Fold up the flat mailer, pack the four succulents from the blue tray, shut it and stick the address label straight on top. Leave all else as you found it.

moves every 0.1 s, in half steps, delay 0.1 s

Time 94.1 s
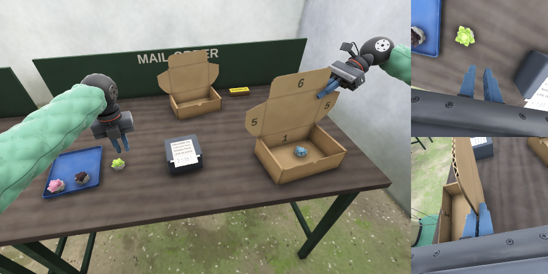C542 R595600405423558474470503595002e729599337 L429625371500600500595500531037e421565243

L437532525500500500525e514518545
L465554515e510520538
L488566503e505528528
L500546498e505522524
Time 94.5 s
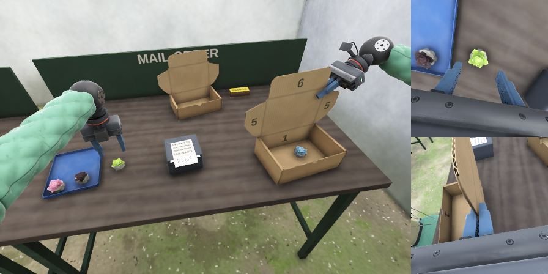C542 R595600405423558474470503595002e729599337 L420634375501600500595499531062e421567247

L502512498
hold
hold
hold
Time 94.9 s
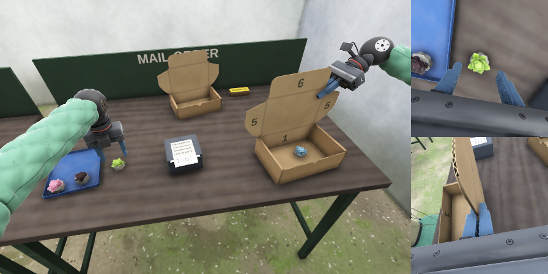C542 R595600405423558474470503595002e729599337 L420638374500600500595500531062e421570247

hold
L500496498
hold
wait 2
L502510496500502500497
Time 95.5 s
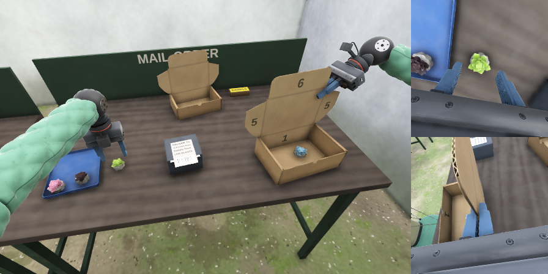C542 R595600405423558474470503595002e729599337 L419638374500600500595500531062e421570247

L504526496500502500496
L504536496
L504538498500500502497
L502532498
